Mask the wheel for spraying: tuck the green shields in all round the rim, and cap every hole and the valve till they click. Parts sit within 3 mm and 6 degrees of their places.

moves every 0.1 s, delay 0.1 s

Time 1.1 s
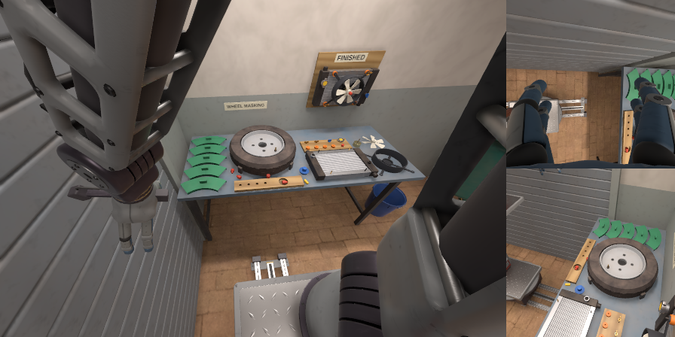C546 R436590305463591517486476596126t518426647i518574647m482574647r482426647e522468267

hold
B505500500
B518500500
B530500500
B534500500
B525500501
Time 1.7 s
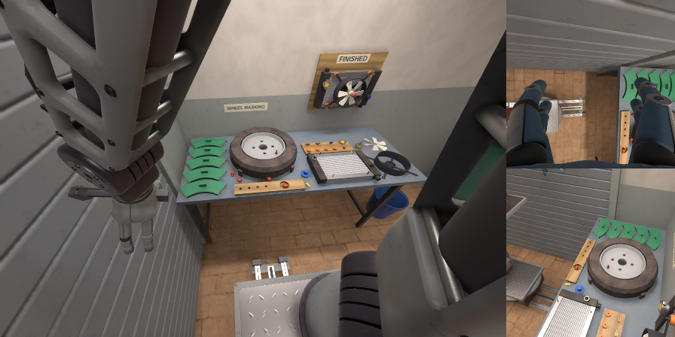C546 R436590305463591517486476596126t518426647i518574647m482574647r482426647e522468267

hold
hold
hold
hold
hold
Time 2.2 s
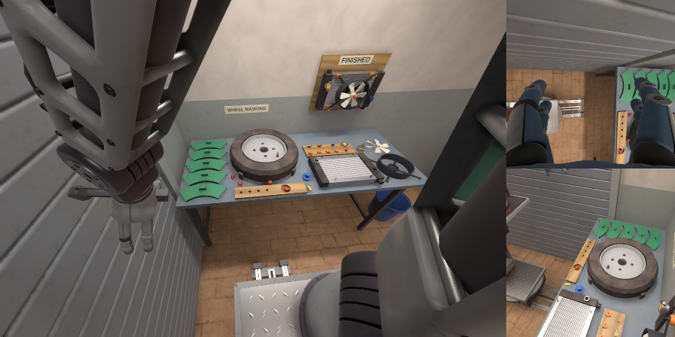C546 R436590305463591517486476596126t518426647i518574647m482574647r482426647e522468267

hold
R500502501
R500507503e500506506
R499515505e502514513
R500522506e503520517
R500527502e500521517
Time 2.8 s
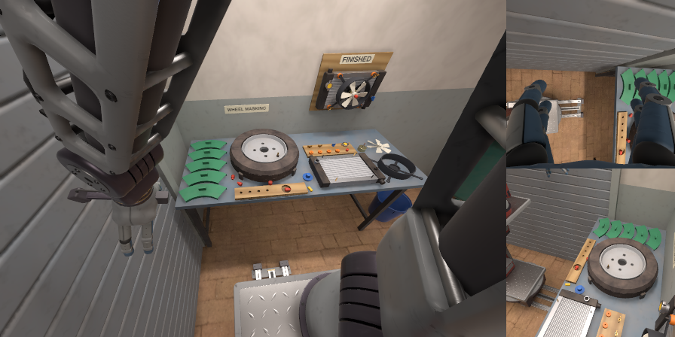C546 R436591303463591517486476596126t518426647i518574647m482574647r482426647e522468266

R500526499e500520515
R500524499e501520514
R501520498e504520512
R500520500e504520512
R499521507e501521514
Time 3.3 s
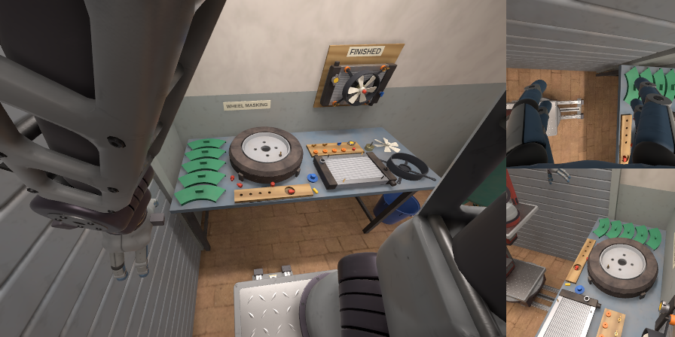C546 R438592291463591517486476596126t518426647i518574647m482574647r482426647e525469263

R499519510e501521515
R499513508e505518511
hold
hold
hold
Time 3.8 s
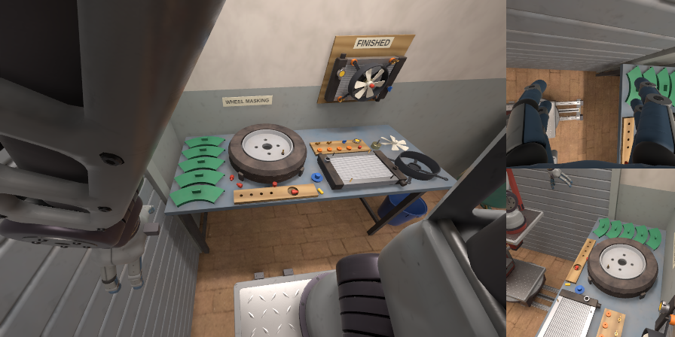C546 R438590288463591517486476596126t518426647i518574647m482574647r482426647e527467261

hold
hold
R505503508499501498500t500503500i500498500m500498500r500502500
R510506517498502495500t500506500i500494500m500494500r500506500
R514510527496502493500t500509500i500491500m500491500r500509500
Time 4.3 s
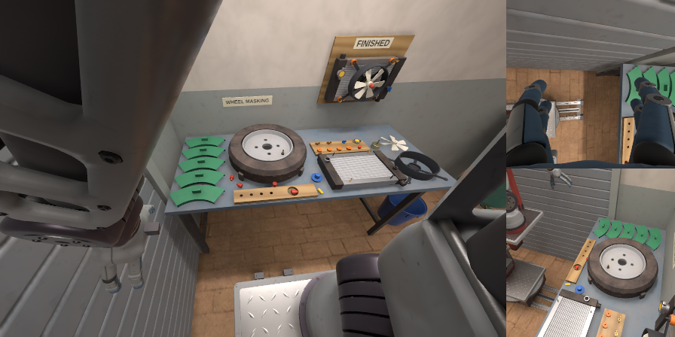C546 R439591289464592517486477596126t518427647i518573647m482573647r482427647e527467262

R515514533493502492500t500510500i500489500m500489500r500511500
R511518540490502492500t500509500i500489500m500489500r500511500
R505520544487502494500t500507500i500489500m500489500r500511500
R496522549486501499500t500506500i500489500m500489500r500511500
R489523552486500503500t500505500i500489500m500489500r500511500
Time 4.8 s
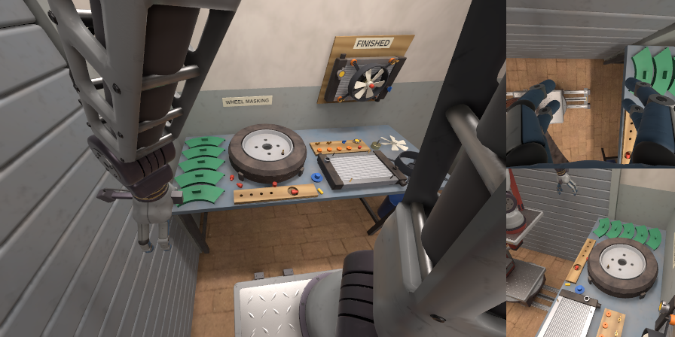C546 R445599307476597504488493599101t518441647i518558647m482558647r482442647e518470272

R483523555487499507500t500506500i500489500m500489500r500511500
R481524558489499509500t500507500i500489500m500489500r500511500
R481524559492500511500t500508500i500489500m500489500r500511500
R483525559495500513500t500509500i500489500m500489500r500511500
R486526559497501514500t500509500i500488500m500488500r500512500
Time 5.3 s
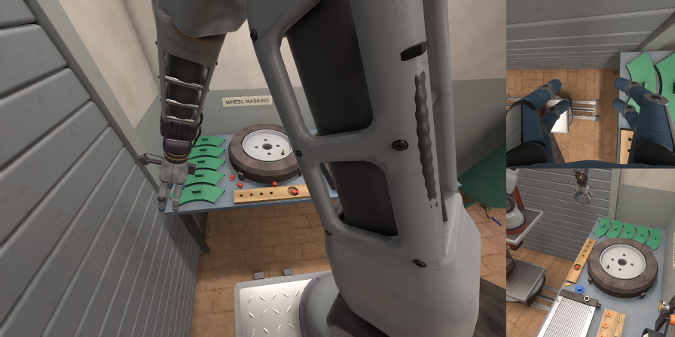C546 R436612338463591482486514598072t518452647i518540647m482540647r482460647e503488305

R488527559498501514500t500509500i500488500m500488500r500512500
R491528558500502514500t500509500i500494500m500494500r500505500
R495529558501502513500t500509500i500495500m500495500r500505500
R498530558502502513500t500510500i500497500m500497500r500504500
R501531557503503513500t500501499i500498499m500498499r500502499
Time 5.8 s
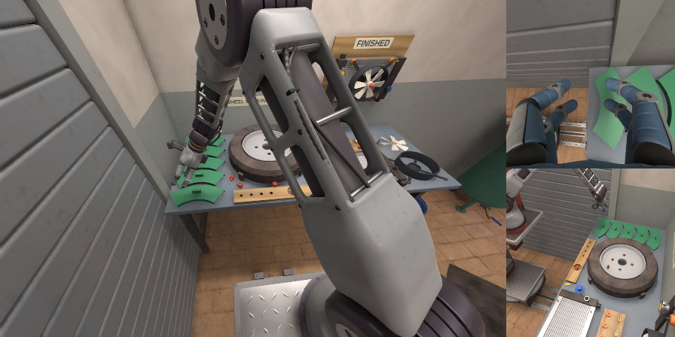C546 R431626369443579480485513598047t518466647i518529647m482529647r482471647e501509330

R504532554505504513500t500513497i500480494m500480494r500521494
R506531550505504512500t500502500i500499500m500499500r500501500
R507527541505503509500t500504501
R507522532505503507500t500499501
R506516523504502505500
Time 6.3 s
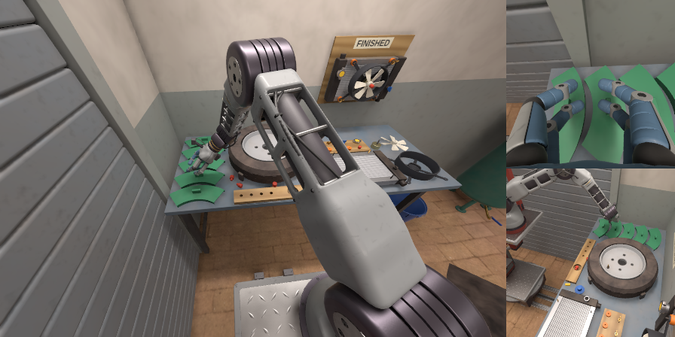C546 R433641395427568489488503599034t518473647i518523646m482523646r482477646e506530346

R505512516502502504500t500501500r500498500
R502506508501501502500
hold
hold
hold
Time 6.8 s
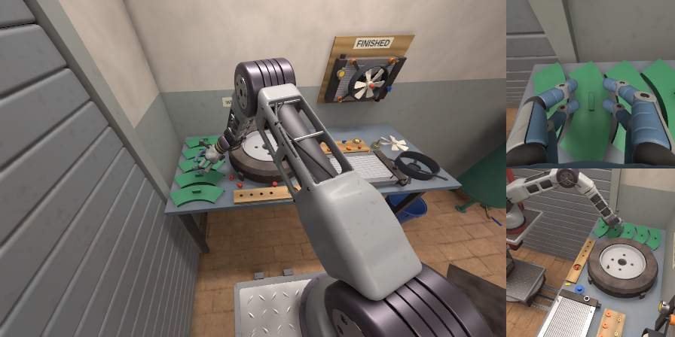C546 R435645401424564492490500600036t518474647i518526647m482526647r482474647e507534348

hold
R497509500t500501500i500499500m500499500r500501500
R494518500t500508498i500488497m500488497r500512497
R492523500t500502500i500498500m500498500r500502500
R492520499t500505499i500492498m500492498r500507498
R492517499t500498501i500504501m500504501r500497501
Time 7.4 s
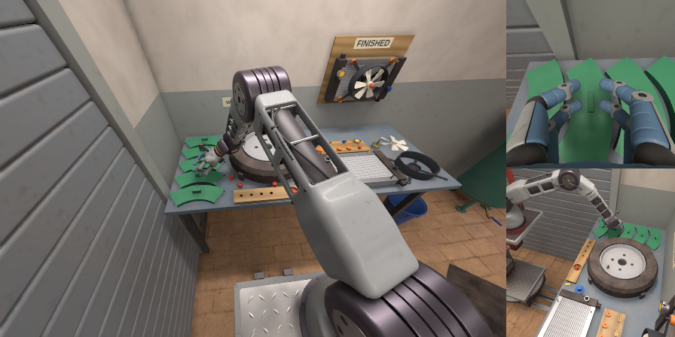C546 R433651401424565492490500600025t518479646i518519646m482519646r482480645e505539349

R493513499i500503501m500503501
R496507500i500504501m500504501
hold
hold
Rm500490500r500509500
Rm500476492r500523492
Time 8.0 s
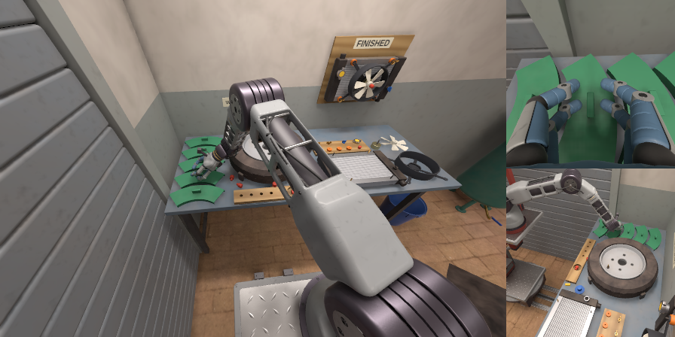C546 R430657401424564492490500600030t518477647i518523647m482523647r482478646e503544350

Rm500476492r500523492
Rm500481492r500519492
Rm500476486r500523487
Rr500524486
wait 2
Rr500523487
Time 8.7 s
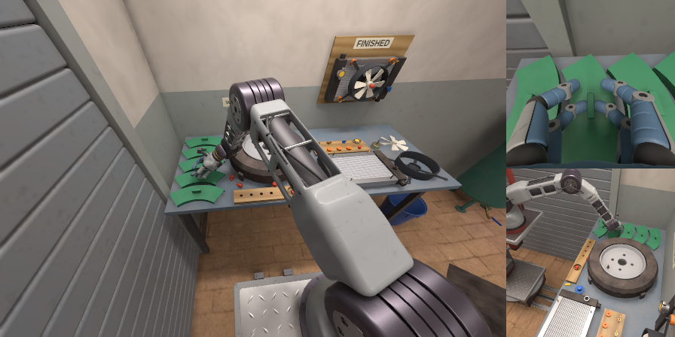C546 R430657401424565492490500600030t518477647i518523647m482511644r482489644e503544350

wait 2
R500491500
R500481500501499500500
R500473500502495497500
R499470499504489494500
R498463498507482491500
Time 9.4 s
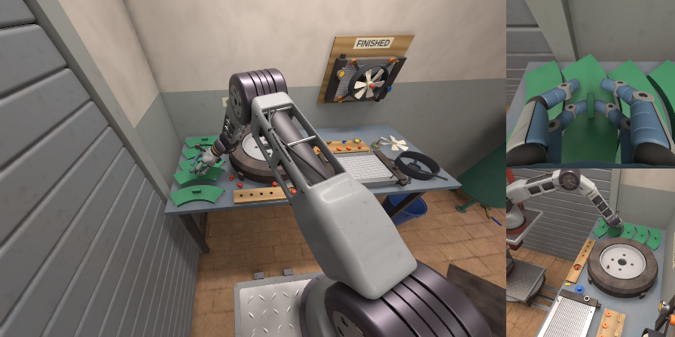C546 R430649400426567490485498599030t518477647i518523647m482511644r482489644e504539349

R498458498509477489500
R499456498509475488500
R500459497509475489500
R504466498508478491500
R506474498506482493500
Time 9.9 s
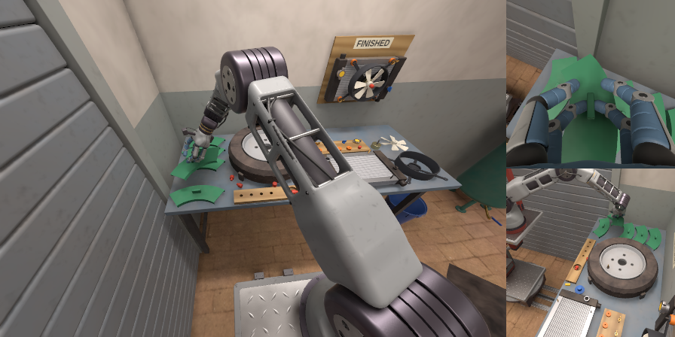C546 R431626399449583475443490582030t518477647i518523647m482511644r482489644e501527342

R505486499503490495500
hold
hold
hold
R508491500502492497500
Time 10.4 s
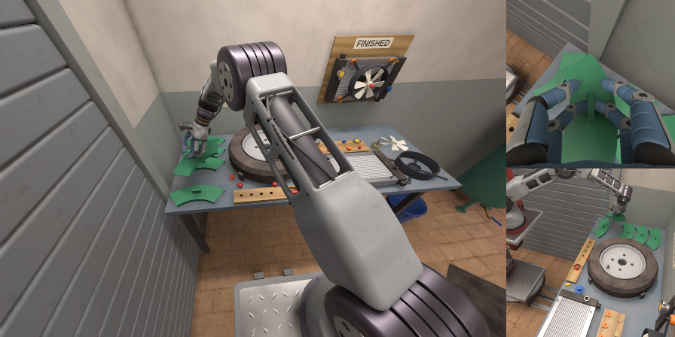C546 R432623398455585473436490576030t518477647i518523647m482511644r482489644e500526341

R517483499504483494500
R528480498505476492500
R537484498506472491500
R545490499506469490500
R549496499505468489500
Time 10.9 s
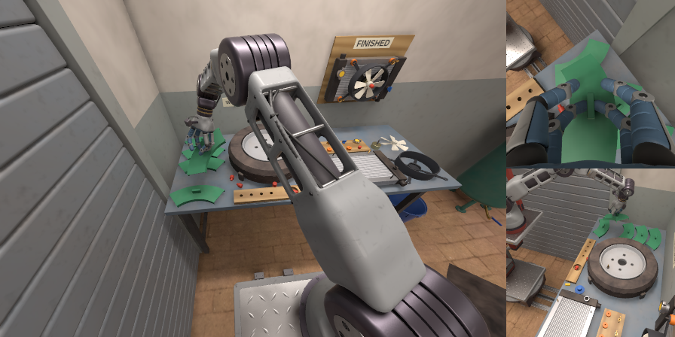C546 R449615398481593468409495541030t518477647i518523647m482511644r482489644e502523340

R551500499504468489500
R552500499503467490500
R552501499502467490500
R552501499501467490500
R552501500500467490500
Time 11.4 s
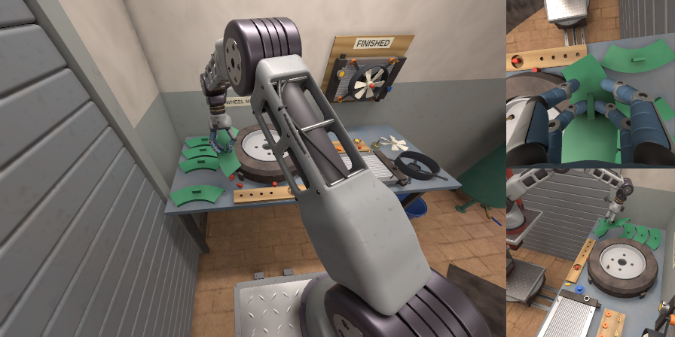C546 R474615397512595471401510490030t518477647i518523647m482511644r482489644e504518339

R552500501500467490500
R552500501499467490500
R552500500498467490500
R552500501497467490500
R551500501497467490500
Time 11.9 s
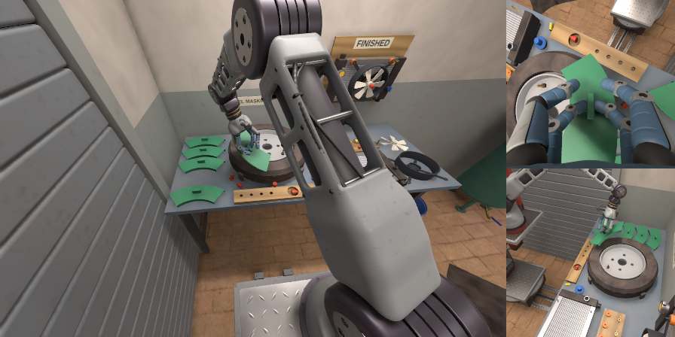C546 R504615398544589488430525433030t518477647i518523647m482511644r482489644e510508334

R551500502496467490500
R550500502495467490500
R550500502495467489500
R550500502495468489500
R549500502494468489500
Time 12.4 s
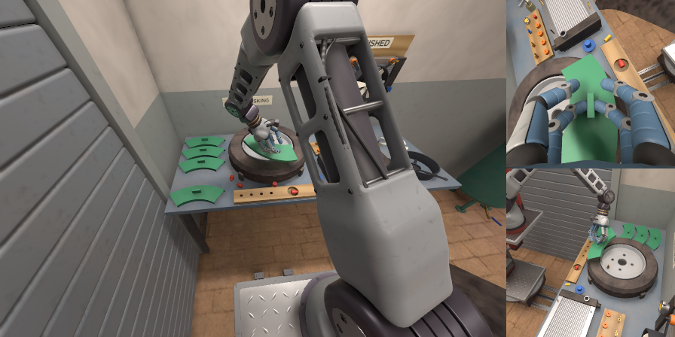C546 R529614400559580509479527406030t518477647i518523647m482511644r482489644e516501330

R548501502493468489500
R546504502493468488500
R543508503493469488500
R535514502494472489500
R526520501495474490500
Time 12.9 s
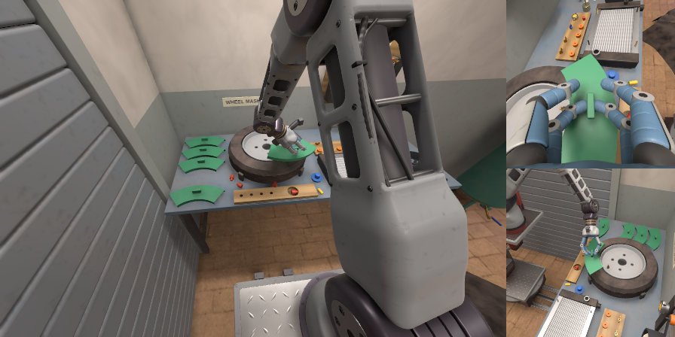C546 R552616402562570535538513408030t518477647i518523647m482511644r482489644e526495328

R516521501496479491500
R510518501497484493500
R506513501498489495500
R504509500499493497500
R502504500500496499500
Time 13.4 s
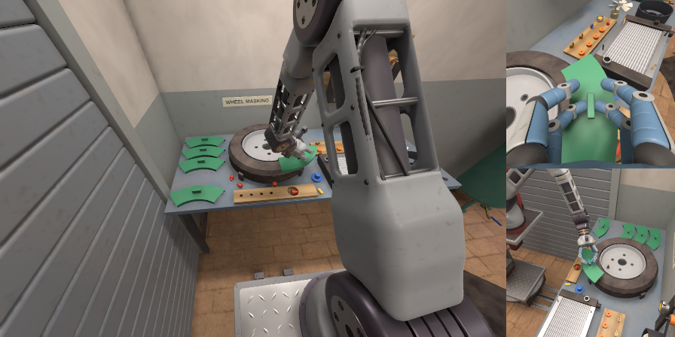C546 R559625403558565549565501424030t518477647i518523647m482511644r482489644e531499333

hold
hold
hold
hold
R494502505
R489503509
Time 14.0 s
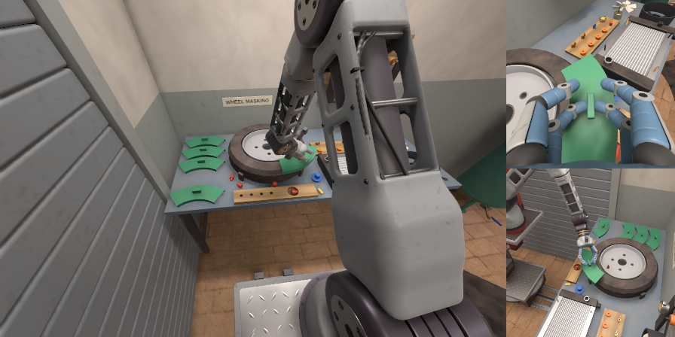C546 R560626403557565551566501425030t518477647i518523647m482511644r482489644e531499333

R486505512500500499500
R487505511
R489507509
R493509505
R497511502
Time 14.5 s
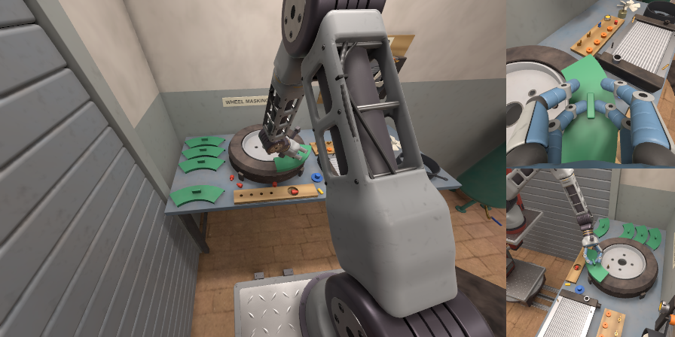C546 R553629408558564551566500425030t518477647i518523647m482511644r482489644e527504337

R499511501
R500511500
R500510500
R500506500
hold
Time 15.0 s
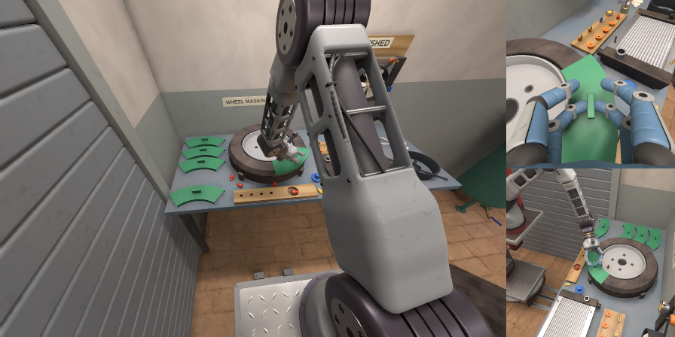C546 R553635409557564551566500425030t518477647i518523647m482511644r482489644e526508340

hold
R501495500
R501489500
R500485500
R500486499
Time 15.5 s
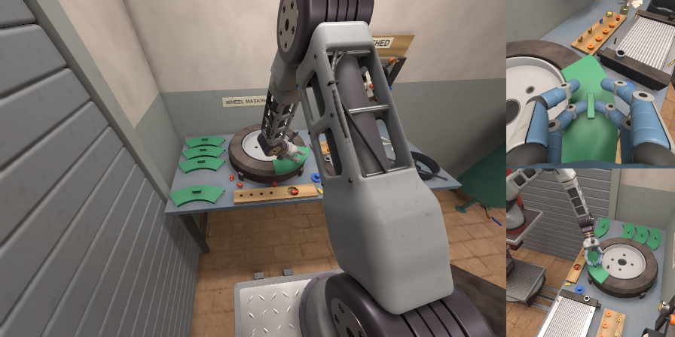C546 R553631409557564551566500425030t518477647i518523647m482511644r482489644e526505338

R504487495
R508490492
R508492491
R507495492
hold
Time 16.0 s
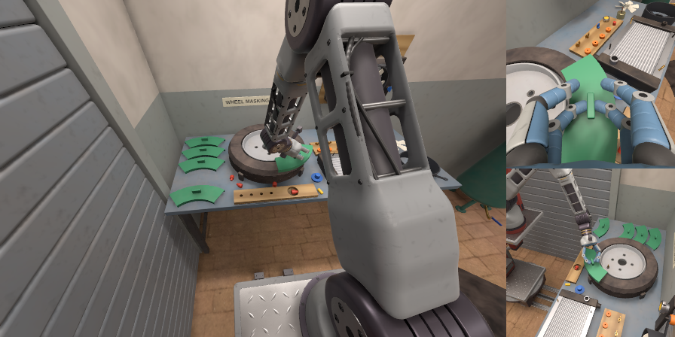C546 R556626406557564551566500425030t518477647i518523647m482511644r482489644e528501334

hold
hold
hold
R496503506
R493507511
R492510511
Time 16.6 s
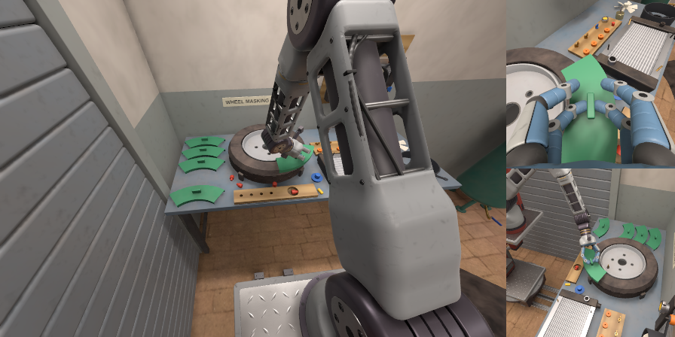C546 R555627407557564551566500425030t518477647i518523647m482511644r482489644e528502335

R494510507
R496511504
R499512502500499500500
R500512500
R500510500
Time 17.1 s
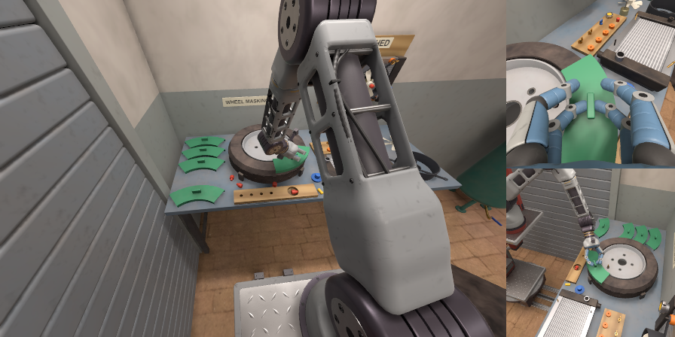C546 R553633409557564551567500425030t518477647i518523647m482511644r482489644e526507339

R500506500
hold
hold
Rm500514499r500486499
Rm500512497r500488497
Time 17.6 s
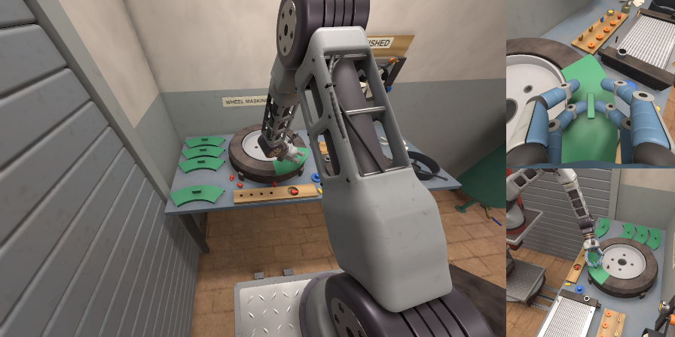C546 R553635409557564551567500426030t518477647i518523647m482511644r482489643e526508340

Rm500512497r500488497
Rm500510501r500491501
Rm500502504r500499504
R500500500m500497505r500503505
hold
